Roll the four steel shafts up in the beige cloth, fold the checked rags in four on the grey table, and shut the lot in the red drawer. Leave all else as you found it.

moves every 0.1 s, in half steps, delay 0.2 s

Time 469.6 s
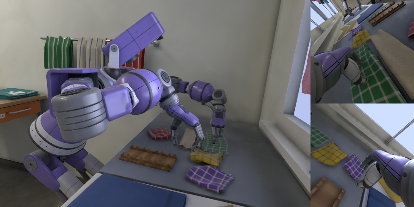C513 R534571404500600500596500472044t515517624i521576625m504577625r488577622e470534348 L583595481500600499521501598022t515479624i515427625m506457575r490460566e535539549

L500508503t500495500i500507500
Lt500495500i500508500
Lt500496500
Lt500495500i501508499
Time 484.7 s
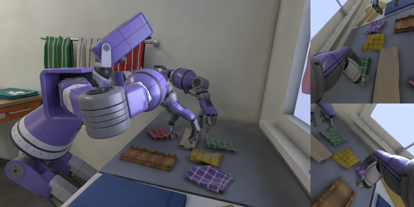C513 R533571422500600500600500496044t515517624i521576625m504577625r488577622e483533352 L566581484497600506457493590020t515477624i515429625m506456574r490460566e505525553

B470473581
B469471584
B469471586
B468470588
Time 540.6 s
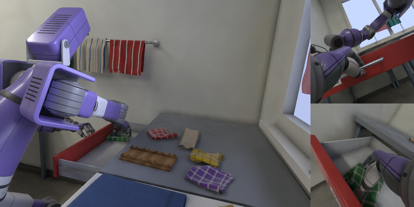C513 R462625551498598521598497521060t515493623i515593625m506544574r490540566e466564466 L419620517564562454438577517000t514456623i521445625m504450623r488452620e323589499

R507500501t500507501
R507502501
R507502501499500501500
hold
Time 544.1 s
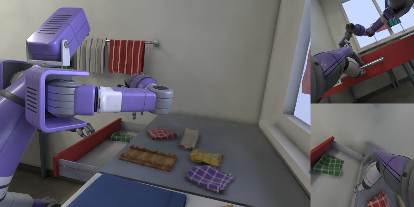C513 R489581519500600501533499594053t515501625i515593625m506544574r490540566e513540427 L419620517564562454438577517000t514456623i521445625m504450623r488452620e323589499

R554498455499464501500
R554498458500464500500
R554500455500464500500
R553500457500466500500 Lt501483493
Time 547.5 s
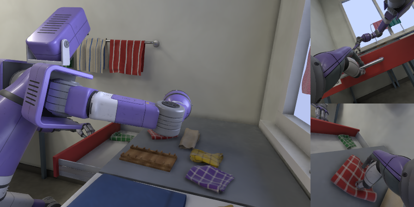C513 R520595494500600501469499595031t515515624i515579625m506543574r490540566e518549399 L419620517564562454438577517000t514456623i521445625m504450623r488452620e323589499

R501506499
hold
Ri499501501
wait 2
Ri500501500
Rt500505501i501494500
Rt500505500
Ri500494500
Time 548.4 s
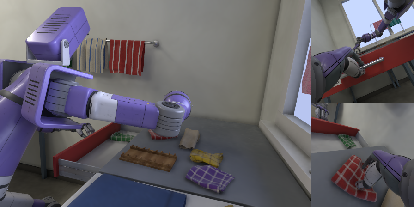C513 R520595494500600502469498595031t515515624i515579626m506543574r490540566e518549399 L419620517564562454438577517000t514456623i521445625m504450623r488452620e324589499

Rt500505500i500493500
Rt500504500
Rt500504500i500493499
Rt500505500i500492500
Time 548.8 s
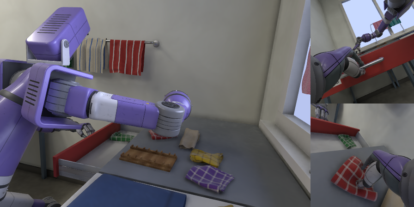C513 R520595494500600502469498595023t515519625i515572626m506543574r490540566e518549399 L419620517564562454438577517000t514456623i521445625m504450623r488452620e324589499

Rt500505500
Rt500505500i500494500
Rt500506499i501491499
Rt500506499i501491499
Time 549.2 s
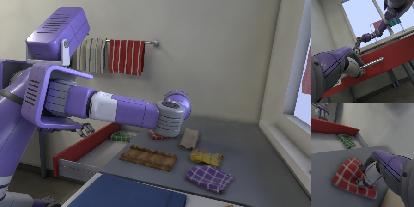C513 R520595494500600502469498595017t515523625i515566626m506543574r490540566e518549399 L419620517564562454438577517000t514456623i521445625m504450623r488452620e324589499

Rt500506500
Ri501494500
Rt500505500i501494500
Rt500507500i501493500
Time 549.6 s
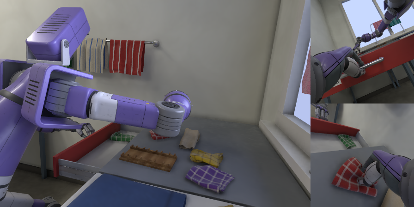C513 R520595494500600502469498595010t515527625i516559626m506543574r490540566e518549399 L419620517564562454438577517000t514456623i521445625m504450623r488452620e324589499

Rt500507500i501493499
Rt500508500i500496499
Rt501514496i502484495m500500499r500500499
Rt503525491i505473489m500500497r500500497
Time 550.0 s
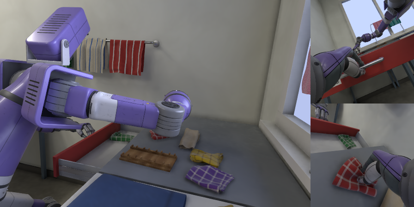C513 R520595494500600502469498595006t515529626i516557627m506543574r490540566e518549399 L419620517564562454438577517000t514456623i521445625m504450623r488452620e324589499

Rt504532486i507466483
R499508499t503530487m500500497r500500497
Rm500500497r500500497
R499508499m500500497
Rm500500497r500500497
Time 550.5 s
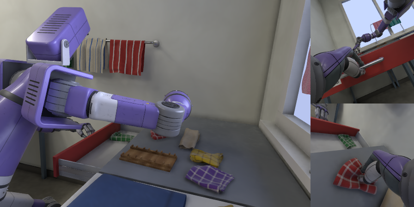C513 R520595494500600502469498595000t516533625i517552626m506544571r490540562e518549399 L419620517564562454438577517000t514456623i521445625m504450623r488452620e324589499

Rm500500497
Rm500500497r500501497
Rm500500497
R499506499m500500497r500501498
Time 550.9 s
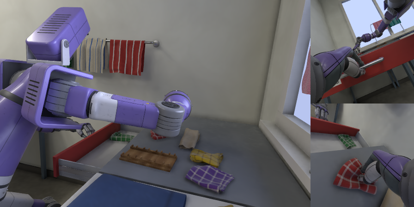C513 R520595494500600502469498595000t516533624i517552626m506544566r490541559e518549399 L419620517564562454438577517000t514456623i521445625m504450623r488452620e324589499

R499504499m500501498r500501498
R499500499
R499494499m500501499r500501499
R499486499
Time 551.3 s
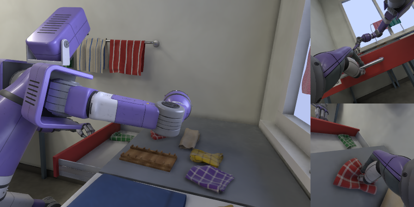C513 R520595494500600501469499595000t516533624i517551626m506544563r490542556e518548399 L419620517564562454438577517000t514456623i521445625m504450623r488452620e323589499

R500478500
R500472500e503482500
R500468500500502500500
R499466501 Lt501483493
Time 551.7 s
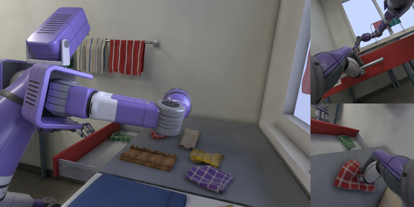C513 R520591494500600501469499595000t516533624i517551626m506545563r490543556e518547399 L419620517564562454438577517000t514456623i521445625m504450623r488452620e323589499

R497466503500504500500
R494470503499504501500
R494472503499506501500
R496476504500506500500
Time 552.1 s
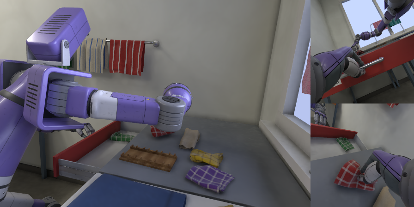C513 R520584495500600501471499596000t515533624i517551626m506545563r490543556e518544399 L419620517564562454438577517000t514456623i521445625m504450623r488452620e323589499

R496480504499506499500
R497484503
R499490501
R500494500500502500500 Lt501482492
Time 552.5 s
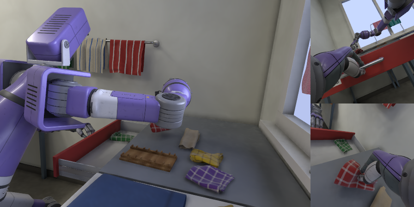C513 R519580495500600500475500597000t515533624i517551626m506545563r490543556e518542400 L419620517564562454438577517000t514456623i521445625m504450623r488452620e323589499

hold
Lt501483492
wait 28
Lt501483493
hold
hold
R497500503
R496500507500502500500
R493498513500504500500
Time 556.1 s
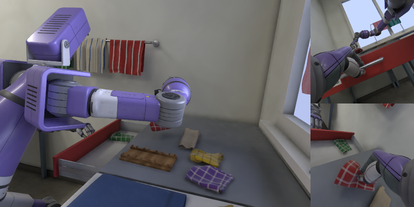C513 R519580496500600500476500597000t515533624i517551626m506545563r490543556e518542400 L419620517564562454438577517000t514456623i521445625m504450623r488452620e323589499

R490496519501506499500
R486496526501508499500
R484496531500510497500
R482496538500512497500
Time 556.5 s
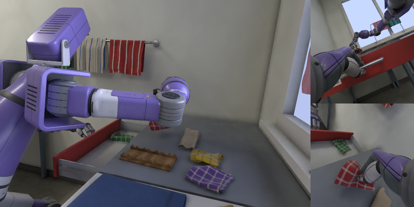C513 R517579499500600500479500598000t515533624i517551626m506545563r490543556e518541403 L419620517564562454438577517000t514456623i521445625m504450623r488452620e323589499

R478496543500512497500 Lt501482492
R474496550500514497500e492490545
R471494556501516496500e491484550 Lt501483492
R471494558501518496500
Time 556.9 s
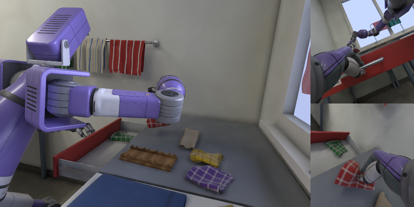C513 R513579507502600500487501599000t515533624i517551626m506545563r490543556e517540411 L419620517564562454438577517000t514456623i521445625m504450623r488452620e323589499

R470496560501518496500
R470496560501518496500i506470484
R468500559501516496500
R468506559501514496500
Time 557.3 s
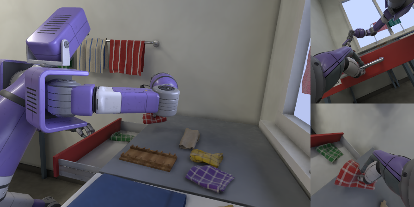C513 R508578519505600500499500600000t515533624i517551626m506545563r490543556e514538423 L419620517564562454438577517000t514456623i521445625m504450623r488452620e323589499

R466508559500512494500
R466510556500510494500e470492557
R466510556500510494500
R467510557501512496500
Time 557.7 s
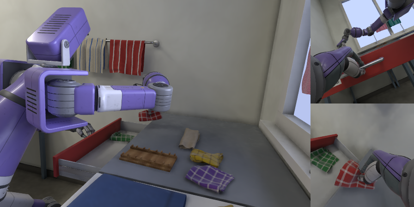C513 R501579531507600499509501600000t514533624i517551626m506545563r490543556e509537436 L419620517564562454438577517000t514456623i521445625m504450623r488452620e323589499

R467512557501512496500
R468512556500510494500
R467514554500510494500
R470520551501510493500
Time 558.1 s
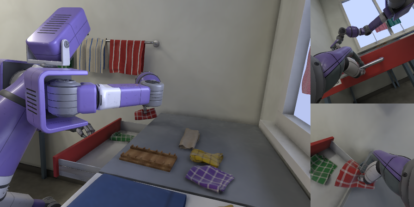C513 R494581543510599498517500599000t514533624i517551626m506545563r490543556e500537448 L419620517564562454438577517000t514456623i521445625m504450623r488452620e323589499

R472532546500510492500
R484542534500508492500
R489552523498504493500e466518526
R495556514498502493500e475520517
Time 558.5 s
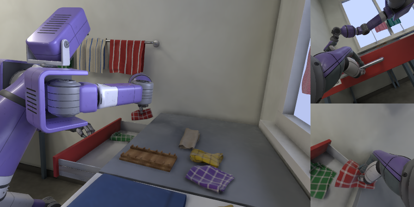C513 R489586553515599496524500597000t514533624i517551626m506545563r490543556e490540458 L419620517564562454438577517000t514456623i521445625m504450623r488452620e323589499

R496554513500502492500
R499552510501502493500
R502548507500502494500
R504546504500502494500
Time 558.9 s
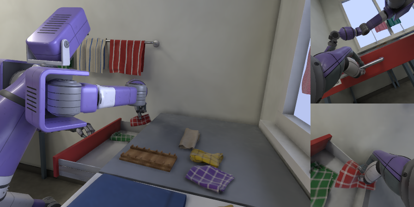C513 R488598557520598495526500597000t514533624i517551626m506545563r490543556e485544462 L419620517564562454438577517000t514456623i521445625m504450623r488452620e323589499

R507544501500502494500
R510542498
R513538496501500496500
R514534494
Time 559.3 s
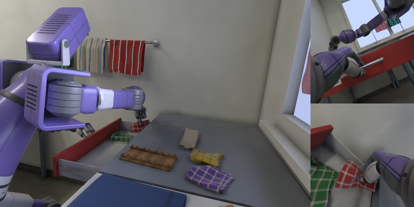C513 R489607557523597494527500596000t514533624i517551626m506545563r490543556e482549463 L419620517564562454438577517000t514456623i521445625m504450623r488452620e323589499

R515532493
R515528493501500499500
R514526491
R513524490
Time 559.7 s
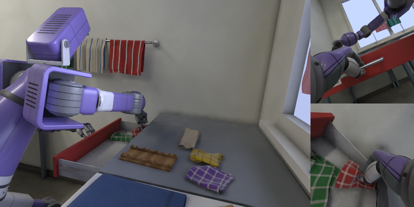C513 R492614556525597495527498596000t514533624i517551626m506545563r490543556e482553462 L419620517564562454438577517000t514456623i521445625m504450623r488452620e323589499

R513520490
R511520488
R508518489
R504516490
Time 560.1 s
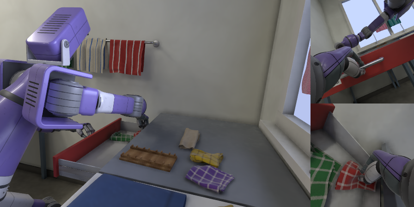C513 R495619554525597495527498596000t514533624i517551626m506545563r490543556e484556460 L419620517564562454438577517000t514456623i521445625m504450623r488452620e323589499

R503514489
R501512490
R503510491
R500508494
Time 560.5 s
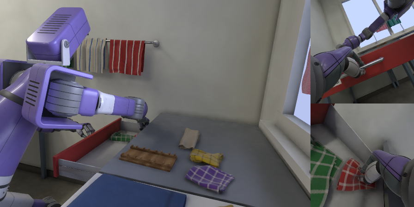C513 R496623552525597495527498596000t514533624i517551626m506545563r490543556e485557458 L419620517564562454438577517000t514456623i521445625m504450623r488452620e323589499

R500506494
R500506494
hold
hold
